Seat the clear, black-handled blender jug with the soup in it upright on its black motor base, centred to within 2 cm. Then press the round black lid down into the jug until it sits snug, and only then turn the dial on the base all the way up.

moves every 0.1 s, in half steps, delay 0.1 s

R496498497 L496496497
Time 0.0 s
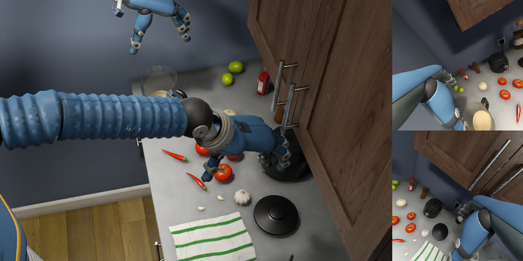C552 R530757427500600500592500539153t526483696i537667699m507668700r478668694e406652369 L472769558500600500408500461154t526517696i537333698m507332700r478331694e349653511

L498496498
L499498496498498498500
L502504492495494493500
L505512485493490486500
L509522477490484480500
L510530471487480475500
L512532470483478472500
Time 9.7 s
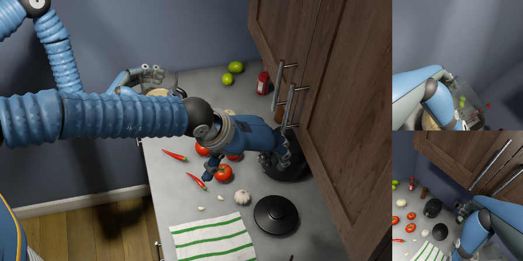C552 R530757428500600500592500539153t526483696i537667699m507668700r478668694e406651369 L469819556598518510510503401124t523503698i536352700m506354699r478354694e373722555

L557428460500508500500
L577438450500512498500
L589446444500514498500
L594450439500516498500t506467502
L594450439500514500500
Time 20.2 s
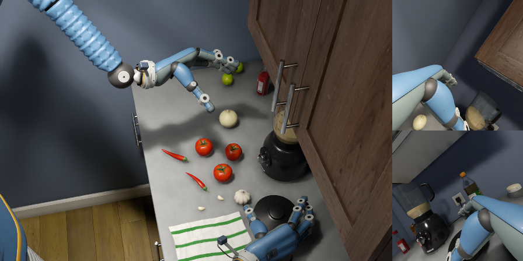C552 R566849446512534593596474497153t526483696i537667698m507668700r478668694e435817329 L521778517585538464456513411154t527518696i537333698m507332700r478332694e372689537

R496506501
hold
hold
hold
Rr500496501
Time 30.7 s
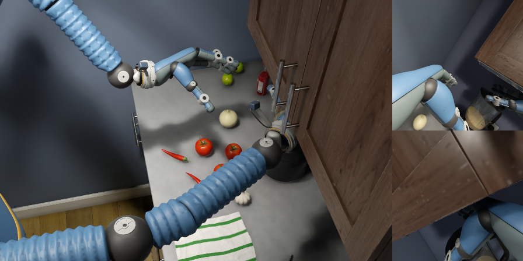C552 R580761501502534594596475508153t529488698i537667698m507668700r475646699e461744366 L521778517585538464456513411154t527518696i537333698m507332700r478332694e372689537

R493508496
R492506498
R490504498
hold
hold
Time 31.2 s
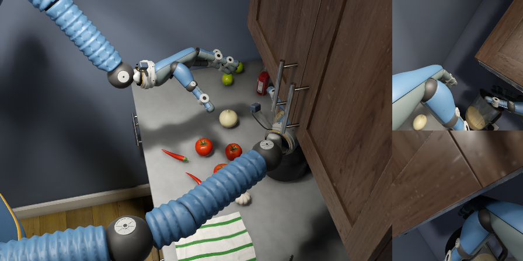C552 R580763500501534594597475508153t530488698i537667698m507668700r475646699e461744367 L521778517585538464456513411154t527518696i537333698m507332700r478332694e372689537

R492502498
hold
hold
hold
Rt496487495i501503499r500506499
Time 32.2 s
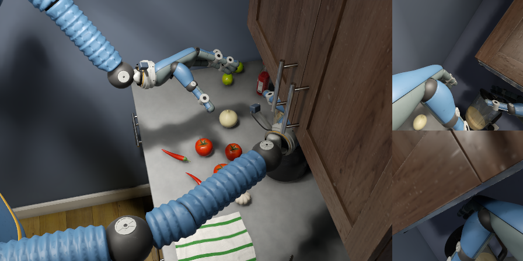C552 R580764501501535594597475508153t525471692i540661700m507668700r475654698e461745367 L521779517585538464456513411154t527518696i537333699m507332700r478332694e372689537

Rt499494497i500494502r502507499
Rt499496498i500494501r501507499
Rt499498499i500494501r500506499
Rt499497498i500494501r500506498
Rt500495497i499494501r500506498
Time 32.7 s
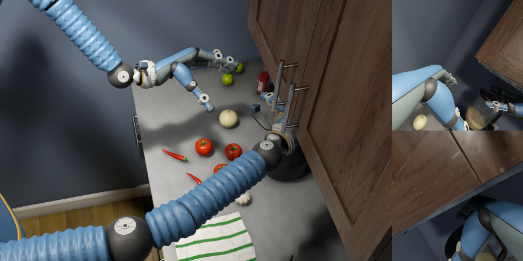C552 R580764500501535594597475508153t523466690i540647704m507668700r477664696e461745367 L521778517585538464456513411154t527518696i537333699m507332700r478332694e372689537

Rt500494497i499494501r500506498
Ri499494501r500506498
Ri500494501r500506498
Ri500493501r500506498
R491496496i500493501r500506498
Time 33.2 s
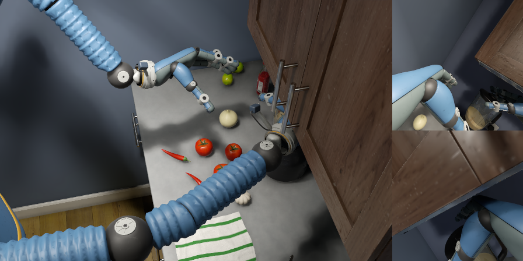C552 R580764500501535594597475508153t523461687i539634706m507668700r477674693e461745367 L521778517585538464456513411154t527518696i537333698m507332700r478332694e372689537

Ri500493500r499506498
Ri500493500r499506498
Ri499494500r499506498
Ri499497500r500506497
R493496496i500499500r500505498
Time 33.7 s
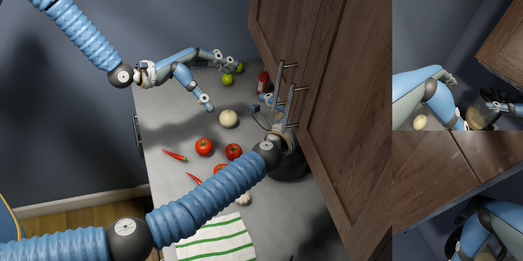C552 R580764500501535594597475508153t523461687i538618706m507668700r476684690e461745366 L521778517585538464456513411154t527518696i537333698m507332700r478332694e372689537

Ri500499500r500505498
R491494496i500497500r500505497
R491492496
R489488492i500498500
R486486487i500498500
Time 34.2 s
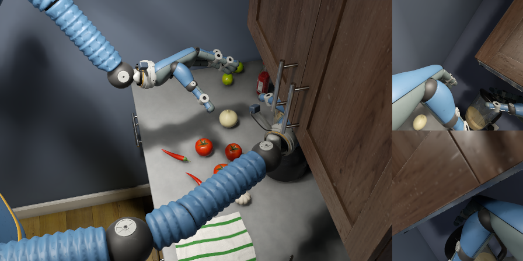C552 R579764500501535594597475508153t523461687i538615706m507668700r476691686e461744365 L521779517585538464456513411154t527518696i537333698m507332700r478332694e372689537

R485488483500502500500
R484492480
R484498480
R485498481
R487500485
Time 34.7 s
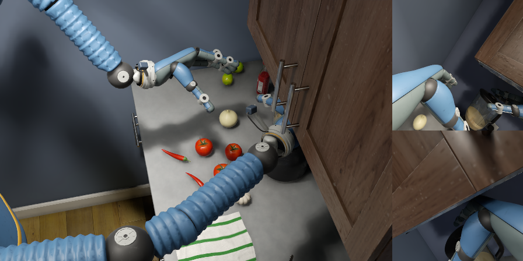C552 R578763497503535594597475506153t523461687i538613706m507668700r476691685e462742357 L521778517585538464456513411154t527518696i537333698m507332700r478332694e372689537

R488504489
R491510494
R493514496
R495516497
R494518499502500500500
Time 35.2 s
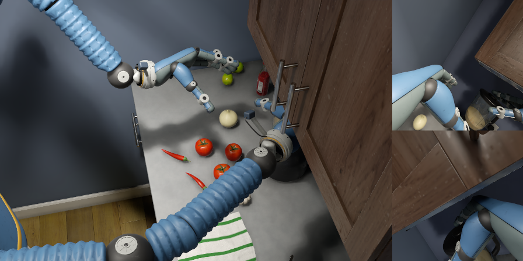C552 R576765495502535594597475507153t523461687i538613706m507668700r476691685e462744355 L521779517585538464456513411154t527518696i537333698m507332700r478332694e372689537

R494518499i500502500
R494522499i500503500
R496528499
R498532500
R498536500i498502500
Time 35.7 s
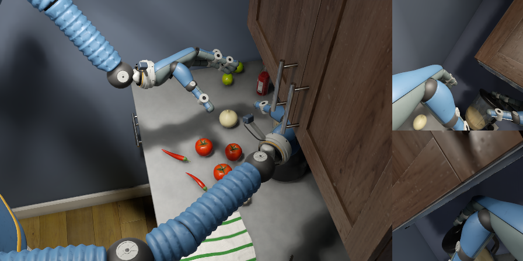C552 R576767495502533594596474507153t523461687i540615706m507668700r476691685e462749356 L520778517585538464456513411154t527518696i537333698m507332700r478332694e372689537

R498538498
R498538498
R498536498
hold
hold
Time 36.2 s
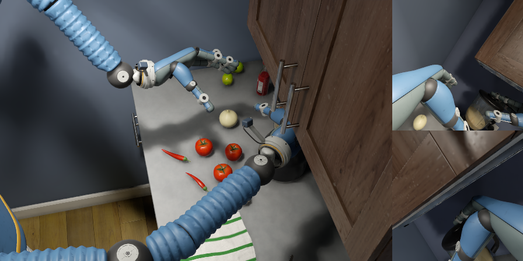C552 R576769495503532595596472506153t523461687i542618706m507669699r476691685e462753356 L521778517585538464456513411154t527518696i537333698m507332700r478332694e372690537

hold
hold
R496528499
R496522499
R496512499
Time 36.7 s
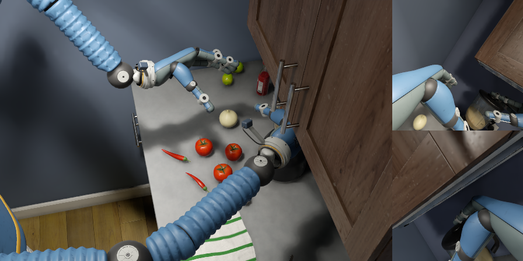C552 R576769495503532595596472506153t523461687i542619706m507669699r476691685e462753356 L521778517585538464456513411154t527518696i537333699m507332700r478332694e372690537

R496500499
R496488499
R494478499
R494468499
R492462498
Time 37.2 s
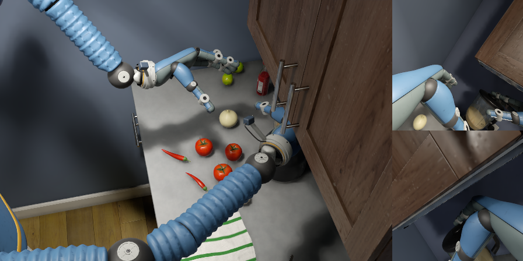C552 R577767495503533594596475506153t523460687i538615706m507668699r476691685e462747355 L521779517585538464456513411154t527518696i537333698m507332700r478332694e372689537

R492462498i500502500
R492474498
hold
hold
hold
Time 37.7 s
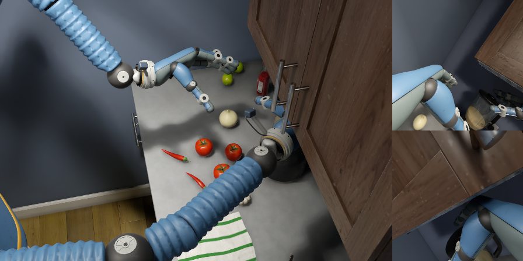C552 R576762495502534594597476506153t523461687i538614706m507668699r476691685e462742355 L521778517585538464456513411154t527518696i537333698m507332700r478332694e372689537

hold
hold
hold
hold
Ri499507500
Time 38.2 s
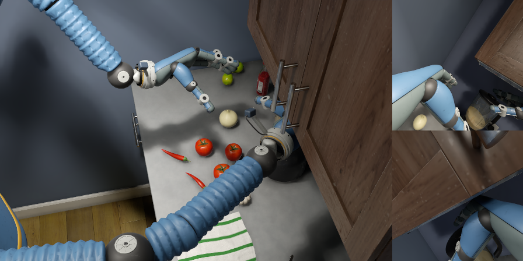C552 R577762495502534594597476507153t523461687i538614706m507668699r476691685e462742355 L521778517585538464456513411154t527518696i537333698m507332700r478332694e372689537

Ri500501500
R494496499
hold
hold
hold
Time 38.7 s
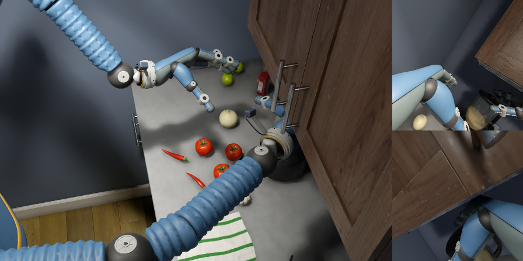C552 R577762495502534594597476507153t523461687i538613706m507668700r476691685e462742355 L521778517585538464456513411154t527518696i537333698m507332700r478332694e372689537

hold
hold
hold
Ri500507500
Ri500502500
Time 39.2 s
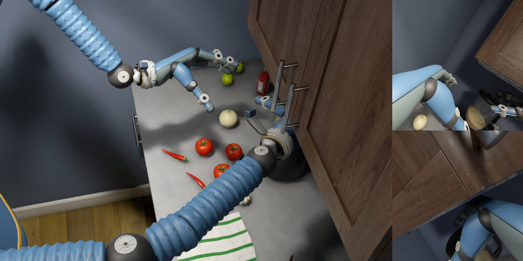C552 R577762495502534594597476507153t523461687i538612706m507668699r476691685e462742355 L521778517585538464456513411154t527518696i537333698m507332700r478332694e372689537

Ri500502500
Ri501503500
Ri501504500
hold
hold
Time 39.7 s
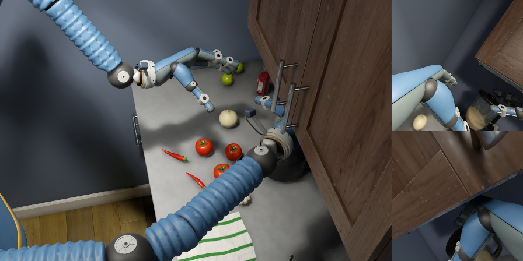C552 R576762495502534594597476507152t523461687i538610706m507668700r476691685e462742355 L521778517585538464456513411154t527518696i537333698m507332700r478332694e372689537

hold
hold
Ri499507501m500515497
Ri500502500
Ri500499500m500513497
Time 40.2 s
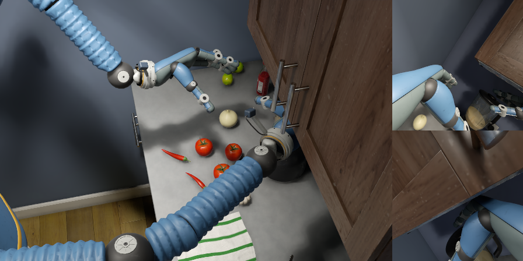C552 R577762495502534594597476507153t523461687i538613706m507676698r476691685e462742355 L521778517585538464456513411154t527518696i537333698m507332700r478332694e372689537

Ri500490499m500508499
hold
Ri500497500m500505500
Ri500498500m500503500
hold
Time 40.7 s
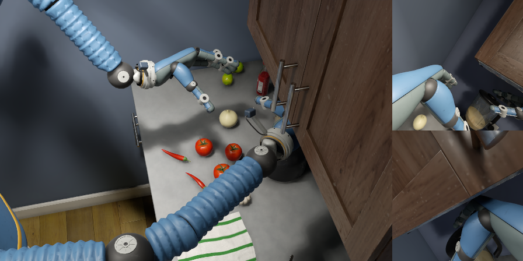C552 R576762495502534594597476507153t523461687i538606705m507689696r476691685e462742355 L521778517585538464456513411154t527518696i537333698m507332700r478332694e372689537

Ri500501500
Ri500504500
Ri500506501
hold
hold
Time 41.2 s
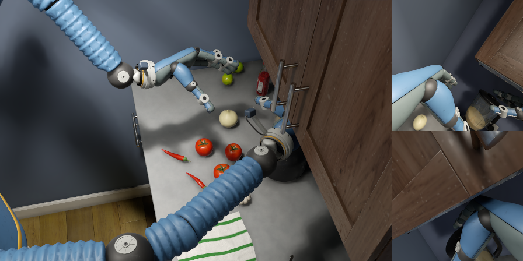C552 R577762495502534594597476507153t523461687i538606705m507690696r476691685e462742355 L521778517585538464456513411154t527518696i537333698m507332700r478332694e372689537

R493496496i500498500
R489498494t500501500i500495499
R485500491
R482502488t500501501
R484508489t500502502i500495499
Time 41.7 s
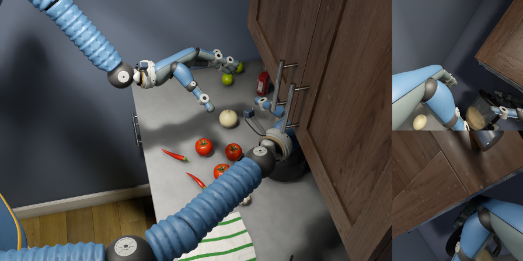C552 R576762494503534594597475506153t523462687i538604705m507690696r476691685e462742352 L521778517585538464456513411154t527518696i537333698m507332700r478332694e372689537

R487512493i500494499
R493516496t499495498
R496518499i500497499
R496518499
R494518501i500499499
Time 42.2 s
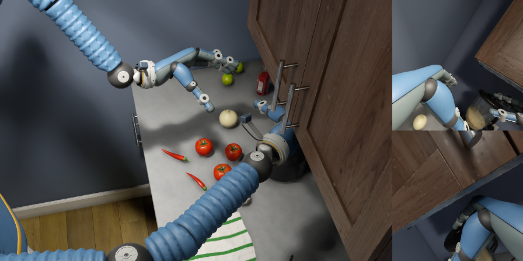C552 R574766493502534594597475506152t523466690i538598703m507690696r476691685e463745350 L521779517585538464456513411154t527518696i537333698m507332700r478332694e372689537

R494520499i499498499
R496526499i498496498
R496532499
R498538500
R498542500
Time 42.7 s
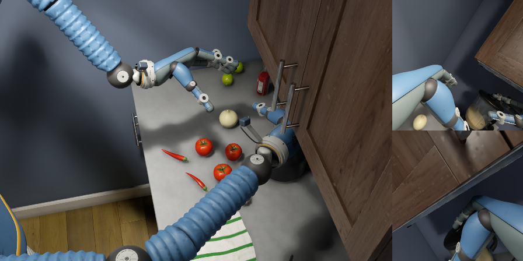C552 R574767493503532595596474506153t523463688i538600703m507690696r476691685e463750351 L520778517585538464456513411154t527518696i537333698m507332700r478332694e372689537

R498546500
R498546502
hold
hold
Ri497494499
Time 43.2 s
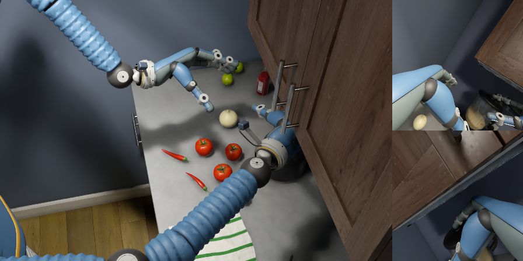C552 R574768493503531595596472506153t523463688i539601703m507690696r476691685e462753351 L520778517585538464456513411154t527518696i537333699m507332700r478332694e372690537

hold
R498542502
hold
hold
hold
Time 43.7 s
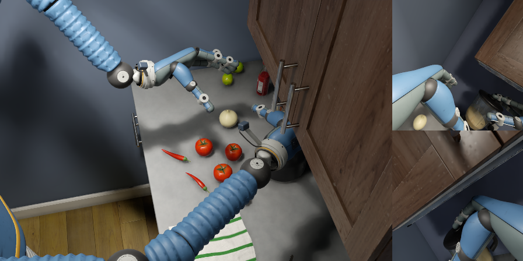C552 R574768493503530595596472506153t523462688i539600703m507690696r476691685e462754351 L521778517585538464456513411154t527518696i537333699m507332700r478332694e372690537

R498538502
R498530502
R498520502
R498508502
R496496501
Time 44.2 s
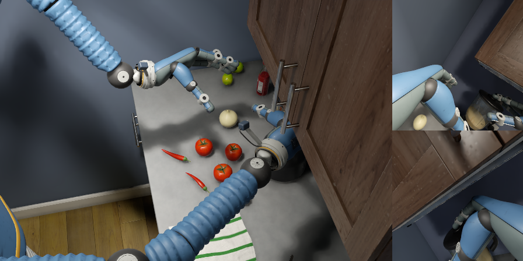C552 R574767493503531595596473506153t523462688i539599703m507690696r476691685e462752351 L521779517585538464456513411154t527518696i537333698m507332700r478332694e372690537

R492486498
R489478492
R482476478500500502500
R473478464504500501500
R462488446508500502500
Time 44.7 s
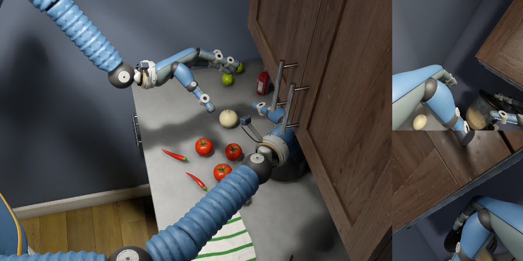C552 R573765491503533595597475506153t523462688i536595702m507690696r476691685e463745345 L521779518585538464456513411154t527518696i537333698m507332700r478332694e372689537

R456494434510498500500
R450496423 L498496500
R447498418
R443494415
R443496417
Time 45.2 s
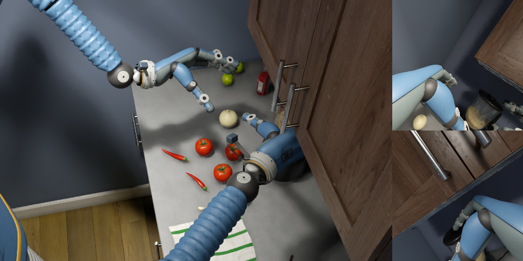C552 R564764476505528596597475503153t523462688i536595702m507690696r476691685e460750322 L521778517585538464456513411154t527518696i537333698m507332700r478332694e372689537

R449496427
R459496441
R471496462
R482496478
hold
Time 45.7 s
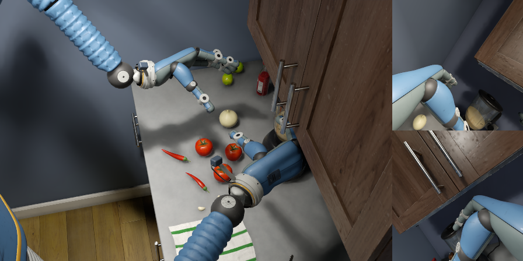C552 R555764462504528596597475504153t523462688i536595702m507690696r476691685e456750307 L521778517585538464456513411154t527518696i537333698m507332700r478332694e372689537

hold
hold
hold
hold
hold
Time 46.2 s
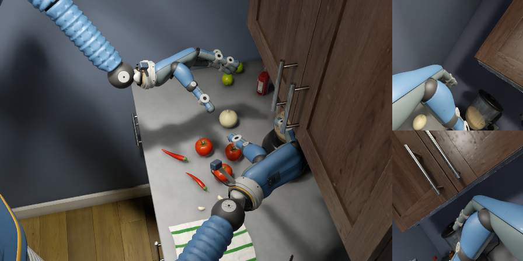C552 R554764461502528596597475505153t523462688i536595702m507690696r476691685e456750307 L521778517585538464456513411154t527518696i537333698m507332700r478332694e372689537

hold
R495496503
hold
hold
hold
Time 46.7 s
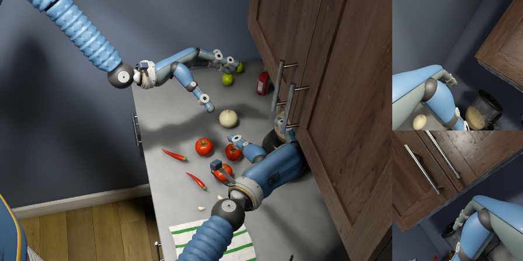C552 R554764461502528596597475505153t523462688i536595702m507690696r476691685e456750307 L521778517585538464456513411154t527518696i537333698m507332700r478332694e372689537

hold
Ri499503501m500498500
Rt501504502i498521503m500470503r500486505
Rt502512505i495547502m500416488r501433506
Rt503518508i492557498m502394449r503389470
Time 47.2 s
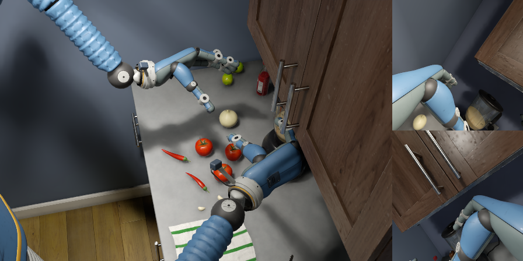C552 R554764461502528596597475505150t523463688i535607704m507672699r476683688e456750307 L521778517585538464456513411154t527518696i537333698m507332700r478332694e372689537

R496494501t503517507i493550492m504416425r505394429
Rm503463438r506442425
Rr503484455
Rm501499491r501497485
Rr500500491
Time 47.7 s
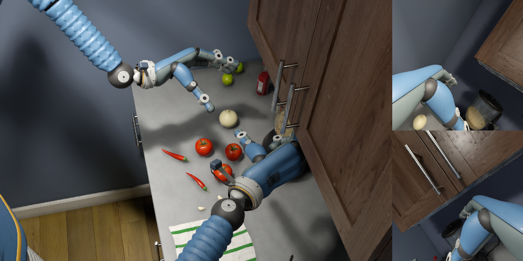C552 R554764461502528596597475505107t526482696i527660700m510570622r482564615e456750307 L521778517585538464456513411154t527518696i537333698m507332700r478332694e372689537

R495498503500502500500t500508502i499493500r500501493
R493502503t500511502i499490500
R491512506498508500500t500512501
R485526511496516499500t500512500i500490499r500500499
R482544519492524498500t500510500i500489500
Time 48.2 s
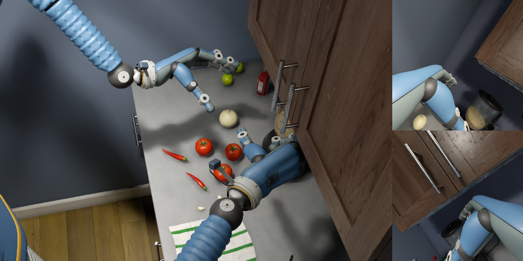C552 R554765461505528596597475502089t527495698i526650700m511570620r482565607e456751307 L521778517585538464456513411154t527518696i537333699m507332700r478332694e372689537

R476560526490530498500t500511500i500488500
R473570531488536498500t500511500i500487500
R471576535488540498500t500511500i500488500e516538562
R471580535486540497500t500510500i500488500e519542579
R471580535486540497500t500510500i500495500e519542589
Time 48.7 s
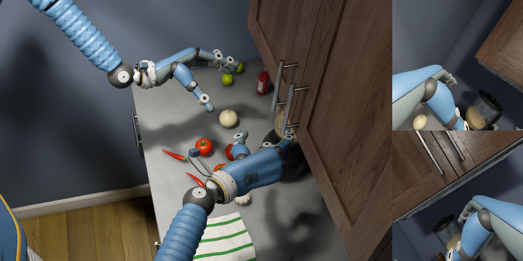C552 R551780466530535589594473479063t527512698i526630700m511570620r482565607e458756315 L521778517585538464456513411154t527518696i537333698m507332700r478332694e372689537

R473580535486540497500t500510500i500495500e518542604
R473580535486540497500t500510500e515546617
R472582537486540499500t500501500i500495500m500500499r500500499e511550631
R472580537486542499500t500501500i500499500r500499500e503554637
R472582537486542499500t500502500i500497500r500500499
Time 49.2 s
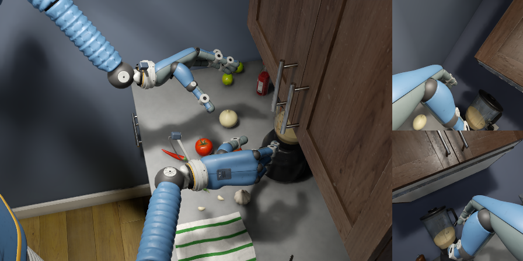C552 R548798472555542572583468455048t527523698i527623700m511570620r482565606e461765337 L521778517585538464456513411154t527518696i537333698m507332700r478332694e372689537

R474582540486542497500t500510499i501492499m500500496r500500497
R474582538484542497500t500502500i500499500m499500500r500501500
R474582538484542497500t499500500i500503500m500500501r500500501
R475580536486542497500t500497500
R476580536486542499500m500500501
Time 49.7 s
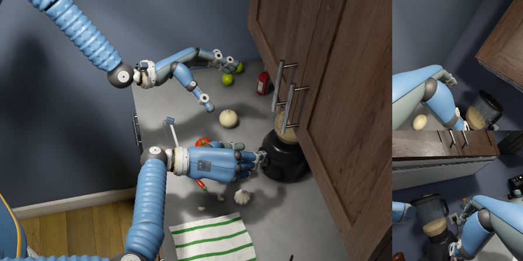C552 R544817479575547547565461435044t526526698i527622700m511570619r482565606e456776368 L521778517585538464457513411154t527518696i537333698m507332700r478332694e372689537

R477572532488540498500e427560663
R480562529488534500500e422554648
R482546519492526498500
R488526510494516499500
R491512502498508500500
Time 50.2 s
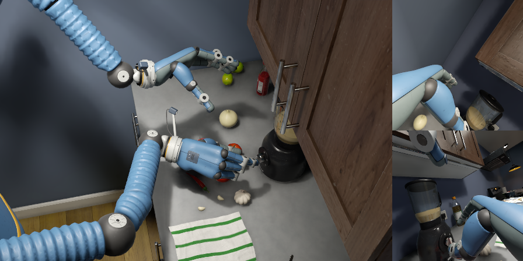C552 R541832484584549522546454424045t527526698i527623700m511570619r482565606e443786395 L521778518585538464457513411154t527518696i537333698m507332700r478332694e372689537

R496502497
hold
hold
hold
hold
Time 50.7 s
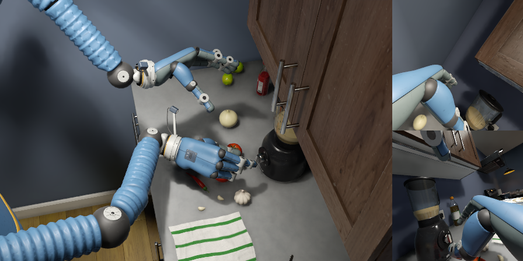C552 R540833484585549520545454423045t527526698i527623700m511570619r482565606e442786396 L521778518585538464456513411154t527518696i537333698m507332700r478332694e372689537

hold
hold
R499496494
R502498492
hold
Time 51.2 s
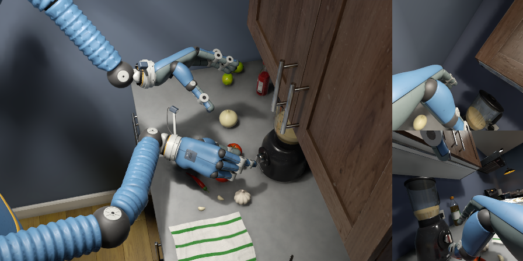C552 R541833484585549520545454423045t527526698i527623700m511570619r482565606e442786396 L521778518585538464456513411154t527518696i537333698m507332700r478332694e372689537

hold
hold
Rt500505500
R500500498t500509500i500495500
R506504499
